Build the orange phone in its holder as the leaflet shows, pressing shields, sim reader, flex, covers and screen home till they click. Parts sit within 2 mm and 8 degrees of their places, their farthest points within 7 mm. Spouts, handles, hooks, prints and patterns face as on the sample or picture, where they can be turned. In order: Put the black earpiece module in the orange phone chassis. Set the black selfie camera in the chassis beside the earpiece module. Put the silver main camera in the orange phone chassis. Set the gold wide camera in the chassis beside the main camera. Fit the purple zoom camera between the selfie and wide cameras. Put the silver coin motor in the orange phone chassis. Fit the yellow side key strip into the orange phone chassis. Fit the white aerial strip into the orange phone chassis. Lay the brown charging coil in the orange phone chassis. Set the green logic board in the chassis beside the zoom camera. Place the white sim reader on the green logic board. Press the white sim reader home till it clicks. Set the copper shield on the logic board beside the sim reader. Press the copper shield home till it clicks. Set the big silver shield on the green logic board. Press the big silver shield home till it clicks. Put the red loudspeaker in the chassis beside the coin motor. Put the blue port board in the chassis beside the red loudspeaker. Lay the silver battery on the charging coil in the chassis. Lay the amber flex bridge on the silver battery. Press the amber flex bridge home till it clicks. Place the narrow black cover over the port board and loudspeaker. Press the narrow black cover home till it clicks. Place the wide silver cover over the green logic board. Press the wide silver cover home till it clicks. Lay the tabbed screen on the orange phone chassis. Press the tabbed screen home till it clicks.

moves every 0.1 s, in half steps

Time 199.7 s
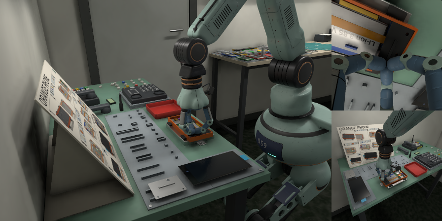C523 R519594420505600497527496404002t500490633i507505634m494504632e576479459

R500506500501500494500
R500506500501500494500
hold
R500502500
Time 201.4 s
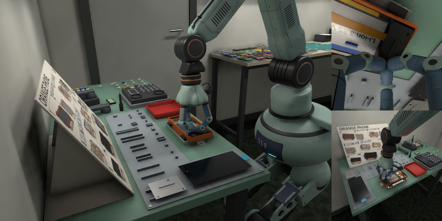C523 R518592420503599487529486405002t500490633i507505634m494504632e578478461

R500500500500502500500
hold
R500500500500502500500
hold
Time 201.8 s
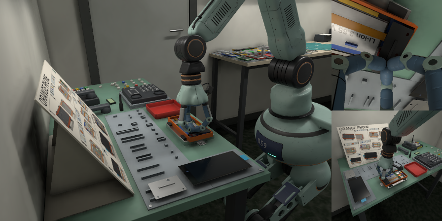C523 R518592420503599487527486405002t500490633i507505634m494504632e578478461

hold
R500504500
R500506500
R503506499
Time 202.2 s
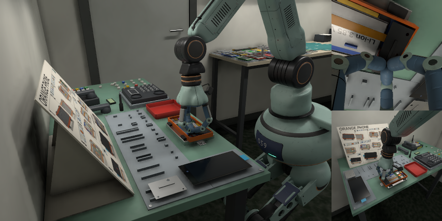C523 R518593420503599487527486405002t500490633i507505634m494504632e578478461

hold
R502500501
R502500501501500498500
R502502501502500497500
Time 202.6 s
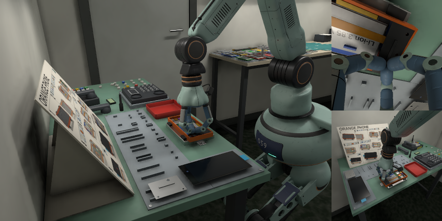C523 R519593420504599487527486405002t500490633i507505634m494504632e577478461

R500506500503500495500
R500506500501500494500
R500506500501500494500
hold
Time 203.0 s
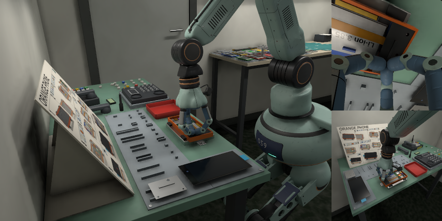C523 R519594420508599488527487405002t500490633i507505634m493504632e575480460

hold
hold
R500494500
R500488500
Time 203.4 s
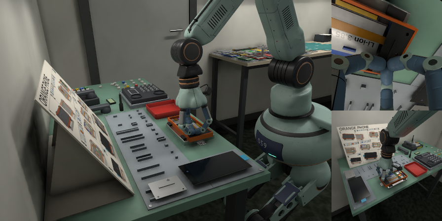C523 R519593420508599489527487404002t500490633i507505634m493504632e575480460

R500490500
R500496500
hold
hold
R498498499500498504500
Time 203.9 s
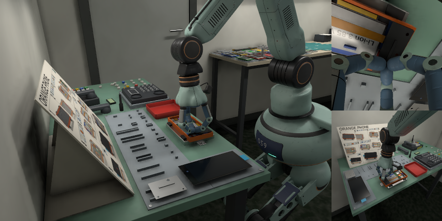C523 R519592420508599489527487404002t500490633i507505634m493504632e576479460

R498498499500498507500
R498498499500498507500
hold
hold
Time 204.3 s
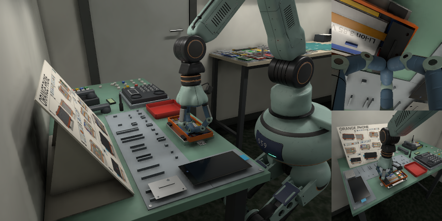C523 R518592420504599489528488405002t500490633i507505634m493504632e577478460

R500504500
R502506501
R502504501
hold
R502500501
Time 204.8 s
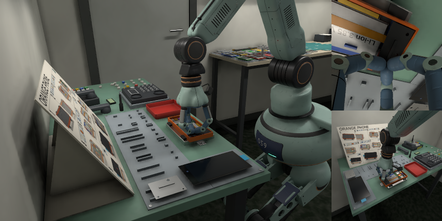C523 R519593420504599489528488405002t500490633i507505634m493504632e577479460

hold
R500502500502500497500
R500506500503500495500
R498508499503500495500
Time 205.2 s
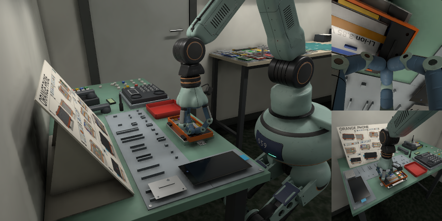C523 R519594420506599490528489405002t500490633i507505634m493504632e576479460

R500508500501500494500
R500504500500500496500
hold
hold
